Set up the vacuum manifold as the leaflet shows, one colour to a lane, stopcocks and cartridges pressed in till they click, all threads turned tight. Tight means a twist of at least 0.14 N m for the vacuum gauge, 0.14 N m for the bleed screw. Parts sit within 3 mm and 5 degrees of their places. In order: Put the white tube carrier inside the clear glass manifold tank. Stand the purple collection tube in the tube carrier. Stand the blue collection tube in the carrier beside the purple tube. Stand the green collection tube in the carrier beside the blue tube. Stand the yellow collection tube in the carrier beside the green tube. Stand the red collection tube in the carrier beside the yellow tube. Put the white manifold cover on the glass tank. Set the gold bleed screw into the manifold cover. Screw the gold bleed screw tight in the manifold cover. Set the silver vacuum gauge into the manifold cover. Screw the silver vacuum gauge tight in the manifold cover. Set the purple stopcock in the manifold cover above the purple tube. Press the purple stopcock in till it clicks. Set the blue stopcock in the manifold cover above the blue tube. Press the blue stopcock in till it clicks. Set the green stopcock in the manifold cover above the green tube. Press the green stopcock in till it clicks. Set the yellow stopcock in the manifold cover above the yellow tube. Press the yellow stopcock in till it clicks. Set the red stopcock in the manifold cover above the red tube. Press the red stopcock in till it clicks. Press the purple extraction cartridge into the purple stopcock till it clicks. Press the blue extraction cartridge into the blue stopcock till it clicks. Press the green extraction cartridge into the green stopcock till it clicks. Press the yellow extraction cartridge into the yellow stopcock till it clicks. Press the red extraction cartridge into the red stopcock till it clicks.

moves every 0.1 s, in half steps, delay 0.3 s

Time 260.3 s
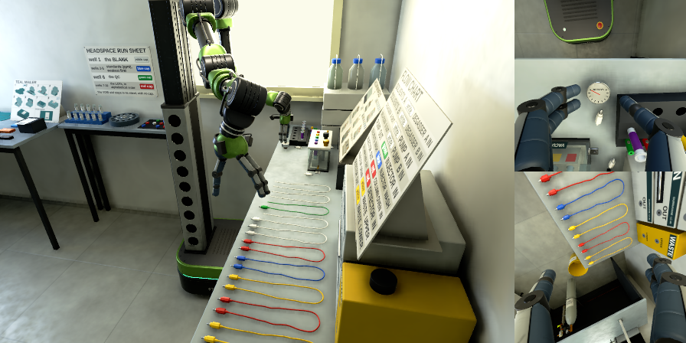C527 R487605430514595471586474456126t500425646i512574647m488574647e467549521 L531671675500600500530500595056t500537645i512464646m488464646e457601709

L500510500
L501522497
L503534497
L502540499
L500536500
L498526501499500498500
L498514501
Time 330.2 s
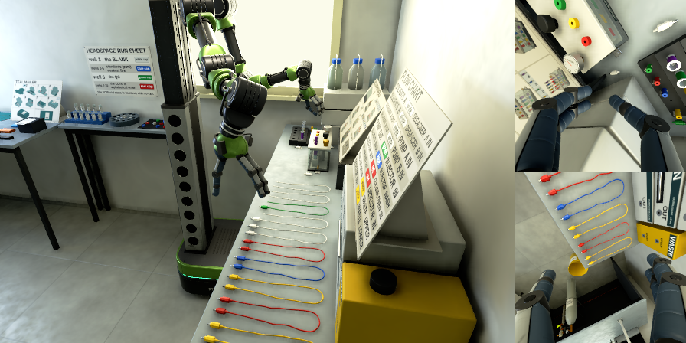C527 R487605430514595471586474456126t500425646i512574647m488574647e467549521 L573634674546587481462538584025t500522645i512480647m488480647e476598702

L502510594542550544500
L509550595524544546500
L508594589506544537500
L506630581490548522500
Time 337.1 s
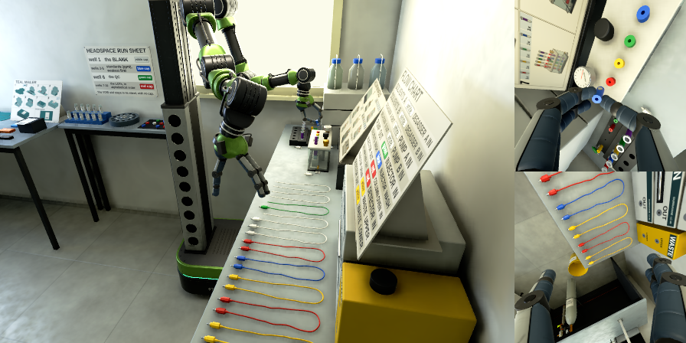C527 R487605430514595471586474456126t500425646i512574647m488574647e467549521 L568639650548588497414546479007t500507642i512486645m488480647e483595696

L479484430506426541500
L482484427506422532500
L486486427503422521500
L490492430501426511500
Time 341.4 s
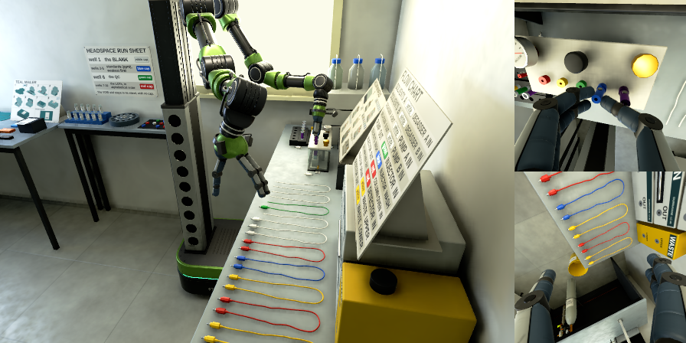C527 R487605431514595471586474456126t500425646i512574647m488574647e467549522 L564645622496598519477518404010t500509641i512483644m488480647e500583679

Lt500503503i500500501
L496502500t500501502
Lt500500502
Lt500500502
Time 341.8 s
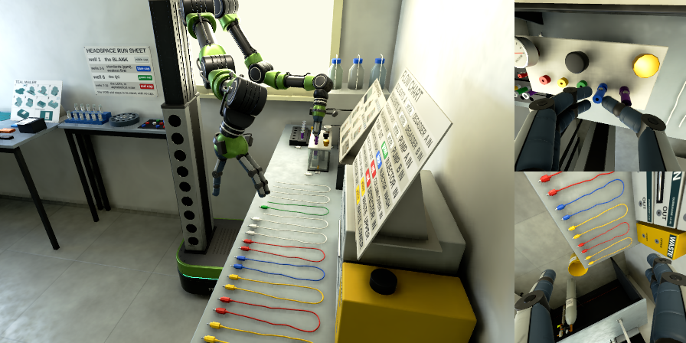C527 R487605431514595471586474456126t500425646i512574647m488574647e467549522 L565645622496598519477518404014t500511641i512480644m488480647e500583679

hold
Lt500503502
Lt500505502
Lt500507501
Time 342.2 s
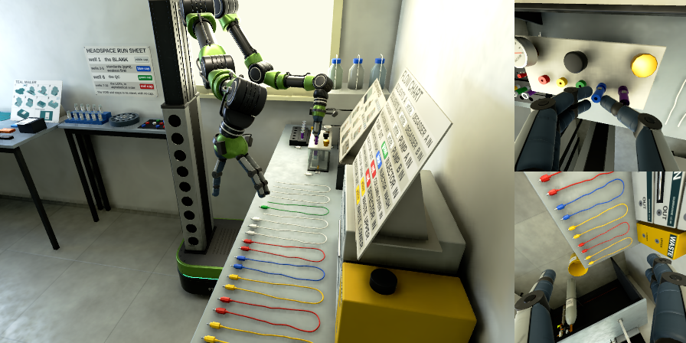C527 R486605430514595471586474456126t500425646i512574647m488574647e467549521 L564645621497598519477517404010t500508642i512481645m488480647e500583679

Lt500506500
Lt500507500
L496496502496500500500
L497484503487500500500t500507502
L501476511473500499500t500506503
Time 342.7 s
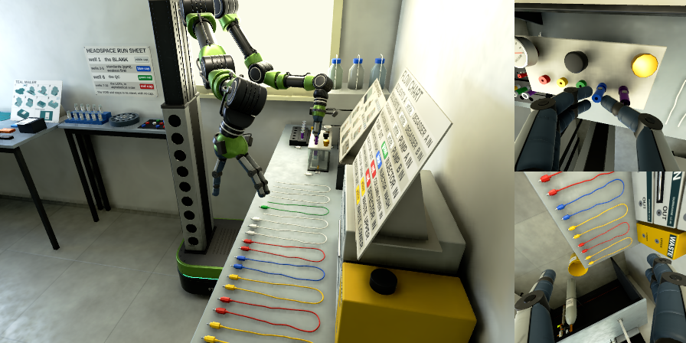C527 R487605431514595471586474456126t500425646i512574647m488574647e467549522 L564645622496598519477517404012t500510641i512481645m488480647e500583679

L505472520462500500500t500503503
L508478532460500499500t500499502i500500501
L510484537464500499500i500501501
L510490531473500499500t500499501i500501502
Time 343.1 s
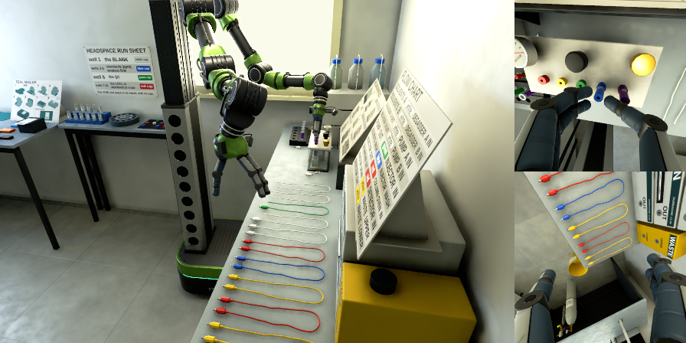C527 R487606430514595471586474456126t500425646i512574647m488574647e467549521 L565643622497599510477509403018t500516643i512481645m488480647e498586683

L507498519t500500501
L502502510t500501501
L499506503
L499506503
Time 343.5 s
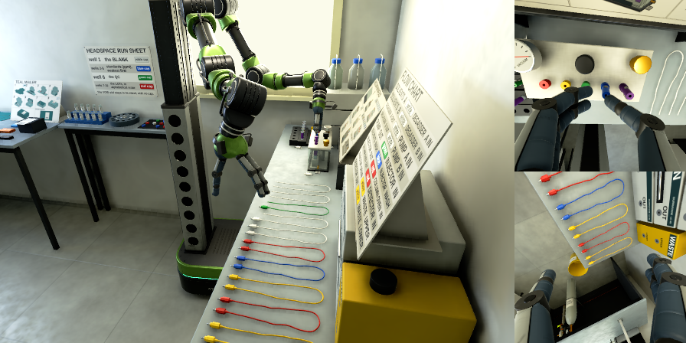C527 R486605431514595471586474456126t500425646i512574647m488574647e467549522 L566640626497600492477491403017t500515645i512481646m488480647e495589690

L497510503
L497514503t500501501
L497520503t500502501
L498526505t500504502
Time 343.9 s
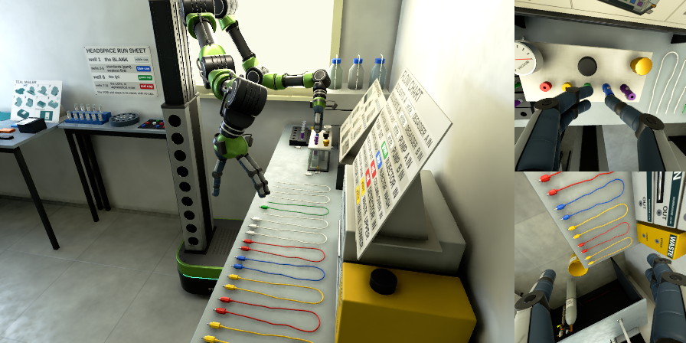C527 R486605430514595471586474456126t500425646i512574647m488574647e467549521 L567641627497599490477489403017t500515645i512482647m488480647e495589690

L498530505t500505502
L500532504t500507503
L500536504t500508504
Lt500510505
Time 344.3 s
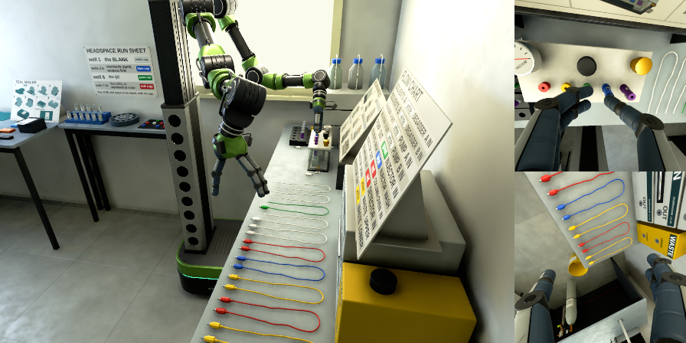C527 R486605431514595471586474456126t500425646i512574647m488574647e467549521 L566641627498599489477489403016t500514644i512482647m488480647e495589690

L498536505t500512506
Lt500514507
Lt500516508
Lt500518507
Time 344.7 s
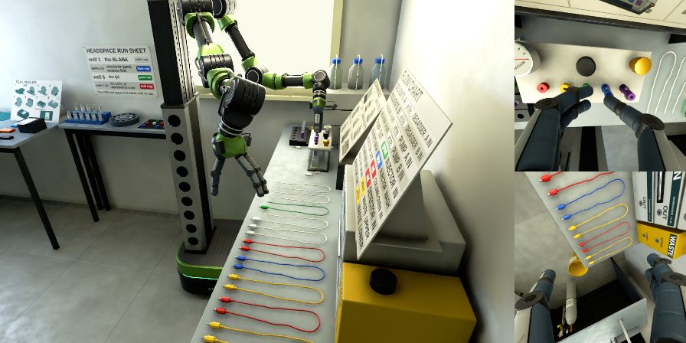C527 R486605431514595471586474456126t500425646i512574647m488574647e467549521 L566641626498599488477488404016t500514644i512482647m488480647e496588690

Lt500520506
L499538503t500509500i500498500
L499522503t500509498
L498502505506502499500t500510498
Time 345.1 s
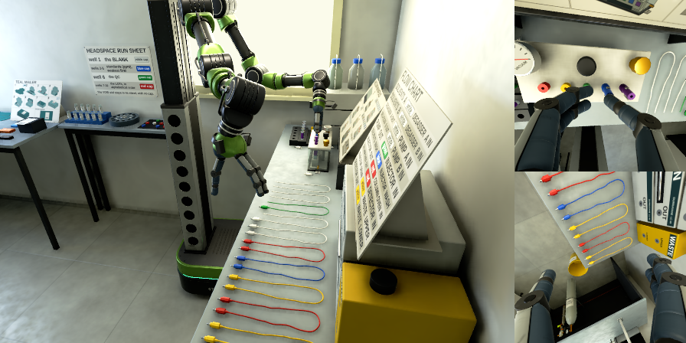C527 R486605431514595471586474456126t500425646i512574647m488574647e467548521 L567641627498599487477487404017t500514647i512482647m488480647e496588690

L499478516506520499500t500511500
L498456529506542499500t500511502
L496450544505564497500t500504502
L496458553502578495500t500498501
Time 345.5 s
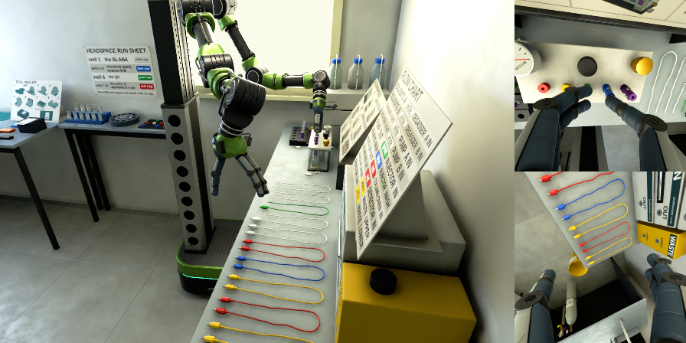C527 R486606430514595471586474456126t500425646i512574647m488574647e467549521 L567642627497599489476488404022t500519643i512480647m488480647e496589690

L502480552499582487500t500496501
L509498549494580478500t500496500
L513516542495574465500
L510526540495568452500
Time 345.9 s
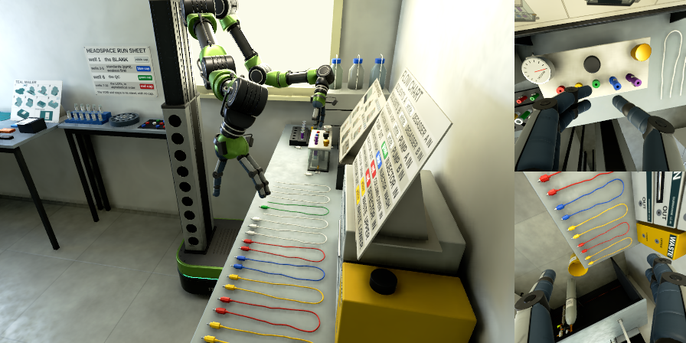C527 R487605430514595471586474456126t500425646i512574647m488574647e467549522 L567635633496600492446491417028t500525645i512480647m488480647e500586690

L502528539498564444500
L496522539501564440500
L494512540505564440500
L494508540512566444500
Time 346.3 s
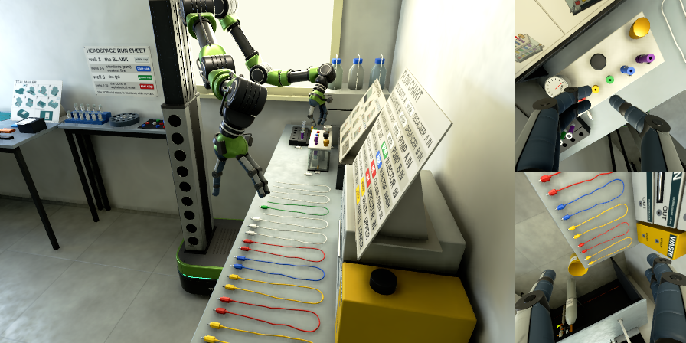C527 R487605430513595471586475456126t500425646i512574647m488574647e467549521 L569638640512599488416504445025t500522645i512480647m488480647e496589692

L500504542516568449500
L503506545523570454500
L506508550528572461500
L504510551531574466500
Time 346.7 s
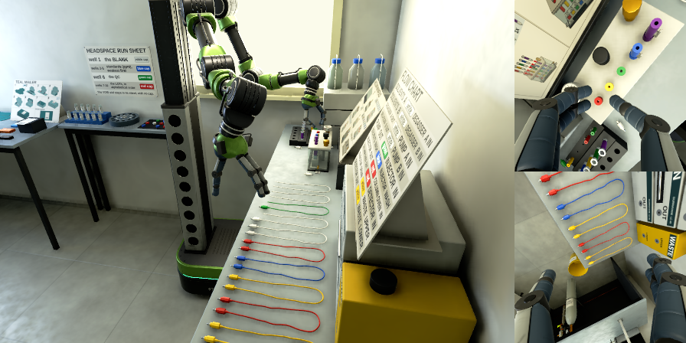C527 R486605431514595471586474456126t500425646i512574647m488574647e467549521 L569640646538591483409534478025t500522645i512480647m488480647e485594697

L504510551534576473500
L503508549539576480500
L504506547542576485500
L506502546544576491500
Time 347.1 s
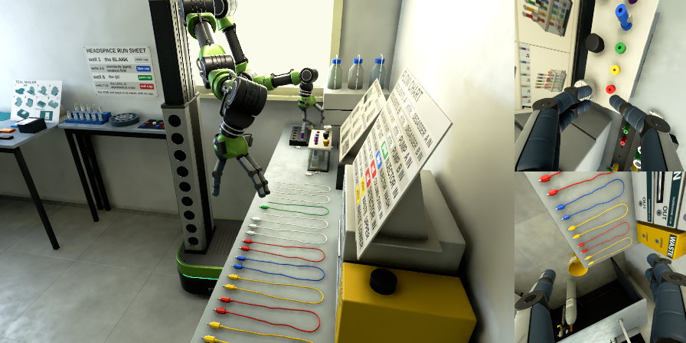C527 R487605430514595471586474456126t500425646i512574647m488574647e467549521 L570641653549584478418553519025t500522645i512480647m488480647e479597699

L509498544545576497500
L509494544547574502500
L507492543548572509500
L502492543551570514500
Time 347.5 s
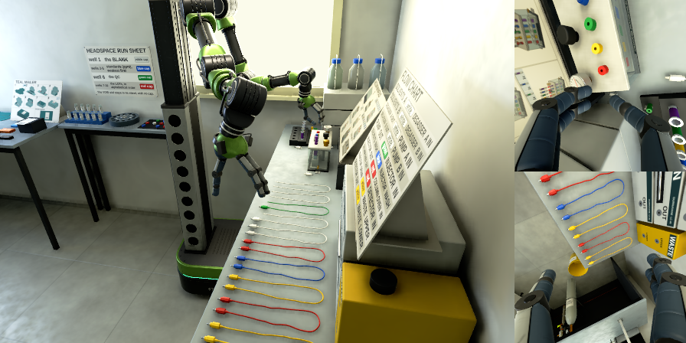C527 R486605430514595471586474456126t500425646i512574647m488574647e467549521 L571642660546586477439550562025t500522645i512480647m488480647e479597700

L500492544549568521500
L493500547548566528500
L482516552540566534500
L474536558529568535500
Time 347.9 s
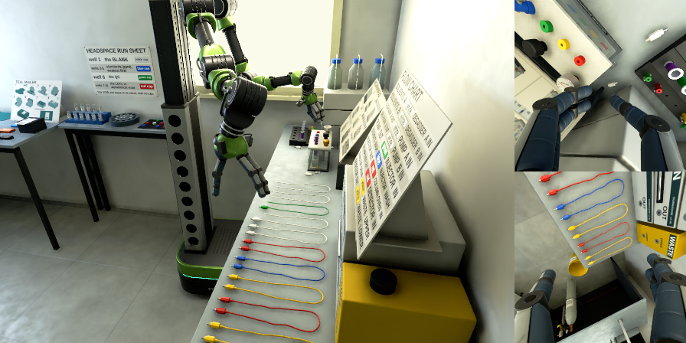C527 R487605430514595471586474456126t500425646i512574647m488574647e467549521 L572641667534593484469527591025t500522645i512480647m488480647e482596698

L478564561513574527500
L486584561498578514500
L495598555489576505500
L499598547487566500500
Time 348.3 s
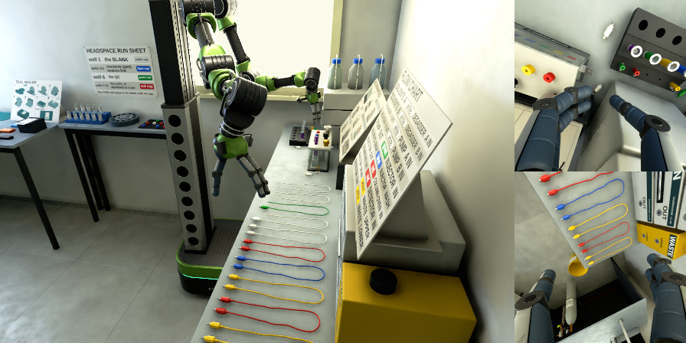C527 R487605430514595471586474456126t500425646i512574647m488574647e467549521 L570644675512599496502504600025t500522645i512480647m488480647e483595698

L503584531488548499500
L504564518490530498500
L502544508496516500500
L500528504497508499500
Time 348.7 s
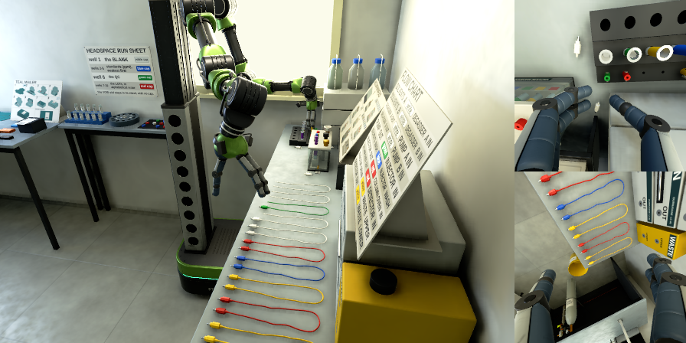C527 R486605431514595471586474456126t500425646i512574647m488574647e467549521 L569659683504599488541509591025t500522645i512480647m488480647e477598703

L499514503
hold
hold
hold
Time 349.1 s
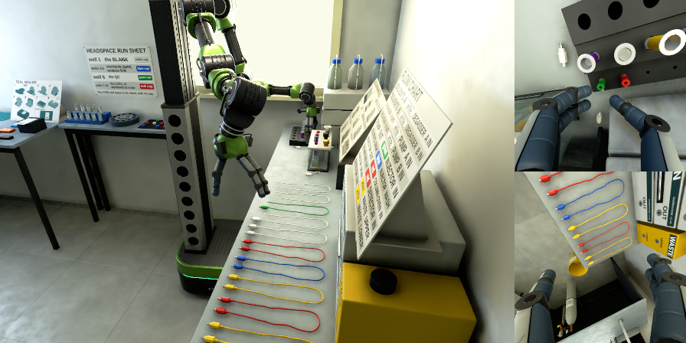C527 R487605430514595471586474456126t500425646i512574647m488574647e467549521 L569667685503599485550512586025t500522645i512480647m488480647e477598704

hold
hold
hold
hold
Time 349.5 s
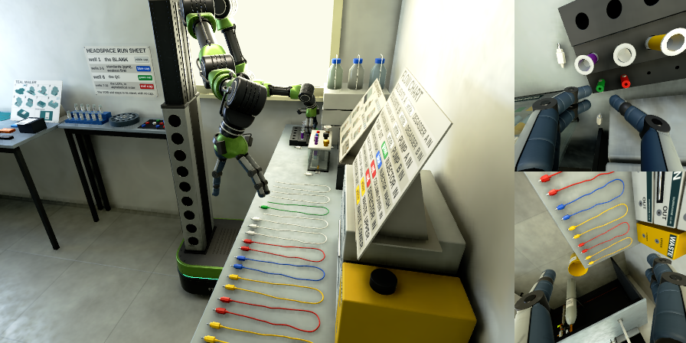C527 R487605430514595471586474456126t500425646i512574647m488574647e467549521 L569667685503599484550512586025t500522645i512480647m488480647e477598704

hold
L498514501
L498528501
L497540499
L497542499
L498532501
hold
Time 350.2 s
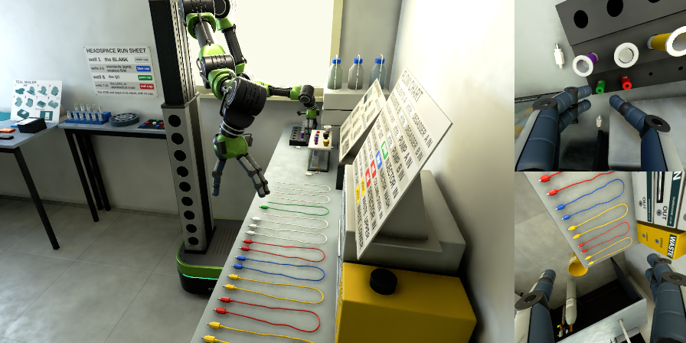C527 R486605430514595471586474456126t500425646i512574647m488574647e467549521 L569671684503599484550512586025t500522645i512480647m488480647e477598704

hold
hold
hold
Lt500494500i500507498
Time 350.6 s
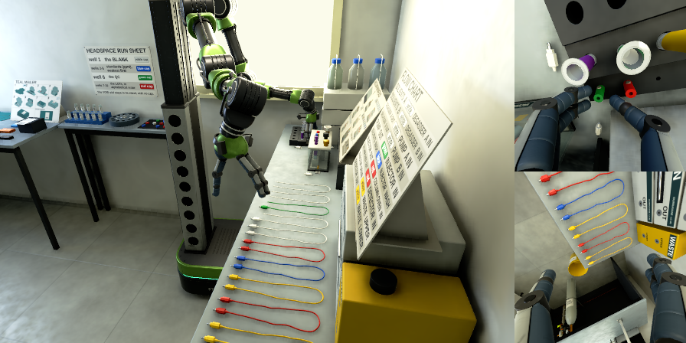C527 R487605430514595471586474456126t500425646i512574647m488574647e467549521 L569675684503599484550512586025t500522645i512480647m488480647e478597704

Lt500491498i500508498
Lt500491498i500508498
Lt500490497i500508497
Lt500491498i500508497
Lt500491497i500508497
Lt500491496
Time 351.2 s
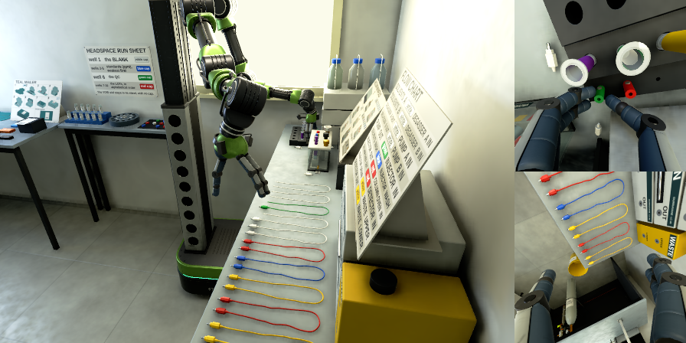C527 R487605430514595471586474456126t500425646i512574647m488574647e467549521 L569675684503599484550512586013t500514644i512487645m488480647e478597704

Lt500490495i500508497
hold
Lt500492497i500509496
hold
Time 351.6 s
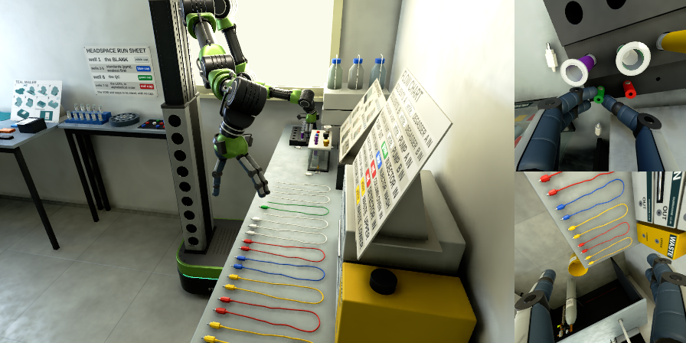C527 R487605430514595471586474456126t500425646i512574647m488574647e467549521 L569675684503599484550512586008t500509643i512487645m488480647e478597704

hold
L497482497499498498500
L497460493498492496500
L494426487501478497500
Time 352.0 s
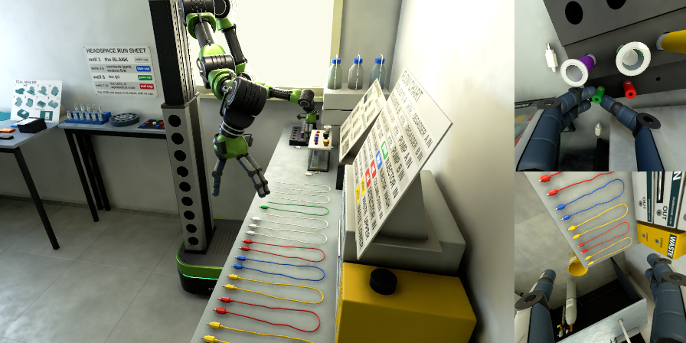C527 R487605430514595471586474456126t500425646i512574647m488574647e467549521 L569675684503599484550512586007t500507642i512486645m488480647e478597704

L493398481500460500500
L496384471501442502500
L495384460497428503500
L496394453493420499500
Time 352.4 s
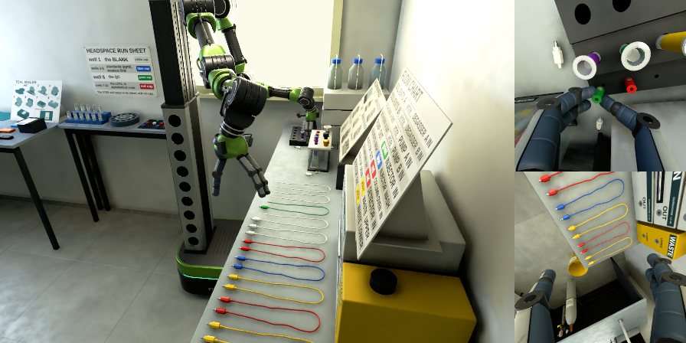C527 R487605430514595471586474456126t500425646i512574647m488574647e467549521 L569668683505599485545511589007t500507642i512486645m488480647e477598703

L497406451490418492500
L498430453481420482500
L501450453474426472500
L498468457466430469500
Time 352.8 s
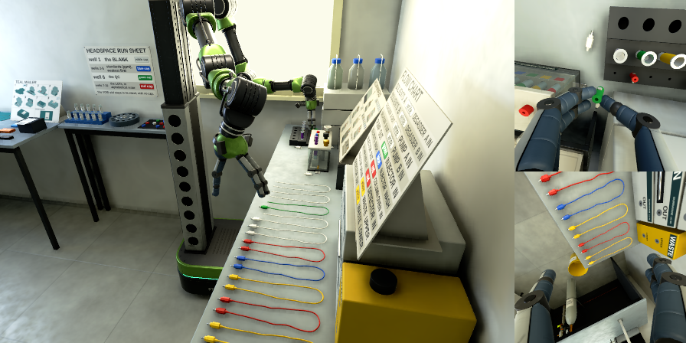C527 R486605430514595471586474456126t500425646i512574647m488574647e467549521 L568652678510599486514513598007t500507642i512486645m488480647e480597701

L496478458462430471500
L494486459460428476500
L492490459459428482500
L491494462459426488500
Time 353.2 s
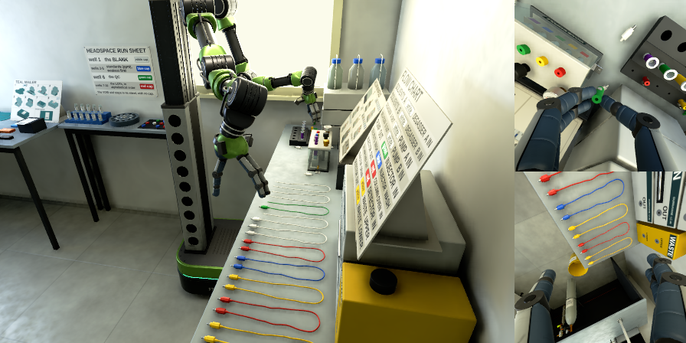C527 R487605430514595471586474456126t500425646i512574647m488574647e467549521 L569642669532593481471528592007t500507642i512486645m488480647e478597700

L491496462460424494500
L494494463461422501500
L497488460462422504500
L496486453465422510500
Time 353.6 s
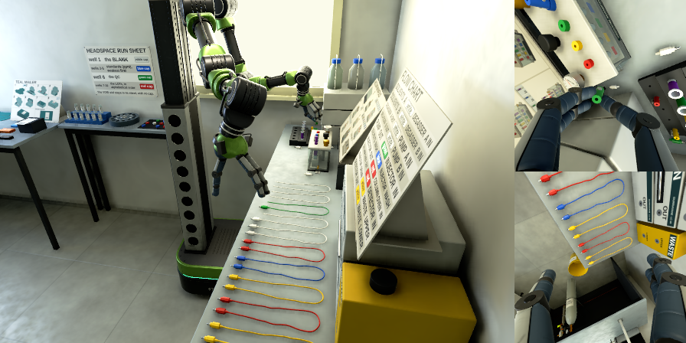C527 R487605430514595471586474456126t500425646i512574647m488574647e467549521 L569641662550584478443550565007t500507642i512486645m488480647e474598701

L495488445466424516500
L493492446471424522500
L492496449474424530500
L496494453480424533500
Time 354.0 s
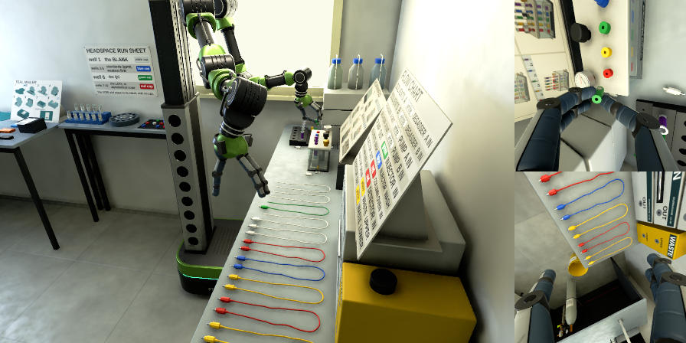C527 R487605430514595471586474456126t500425646i512574647m488574647e467549521 L569639655556581485423558525007t500507642i512486645m488480647e476597699

L497492455485424538500
L493492457491426542500
L490490459496426544500
L484488461502428543500
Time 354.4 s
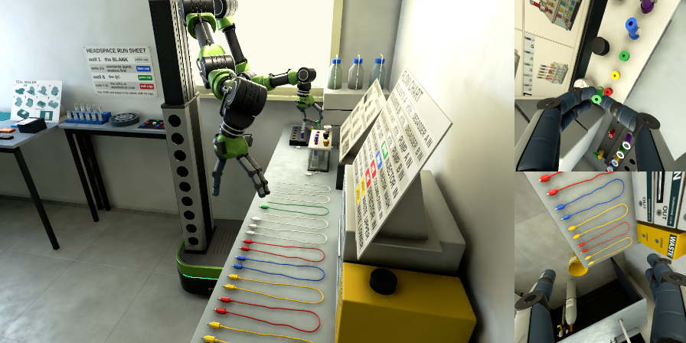C527 R487605430514595471586474456126t500425646i512574647m488574647e467549521 L568639646548588495413546482007t500507642i512486645m488480647e484594694

L485486463506428541500
L487486462507428534500
L491488462505432524500
L495492469502444514500
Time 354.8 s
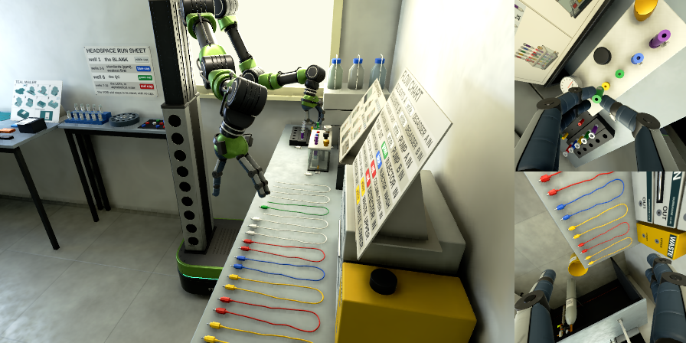C527 R487605430514595471586474456126t500425646i512574647m488574647e467549522 L566637639525596508419526447007t500507642i512486645m488480647e494589688

L498498477499460507500
L498504486499474503500
L497508493497484499500
L497506499499492498500
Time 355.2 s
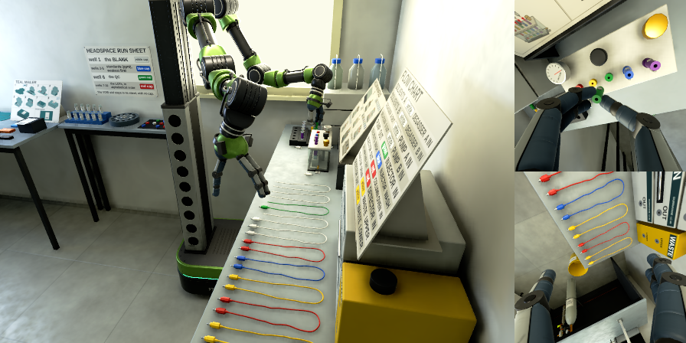C527 R487605430514595471586474456126t500425646i512574647m488574647e467549522 L565636634507598517440518422007t500507642i512486645m488480647e498585684

hold
hold
hold
hold
